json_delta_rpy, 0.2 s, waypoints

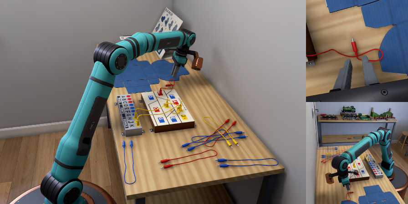R 805 370 874, -26 7 -96, 26 97 0, 22. Camera 20 -981 1604, 37 78 -51, 90 -43 1

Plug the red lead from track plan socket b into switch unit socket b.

{"arm": {"position": {"x": 4.1, "y": -0.7, "z": 3.6}, "rotation": {"roll": 1.6, "pitch": 6.5, "yaw": 0.1}}}
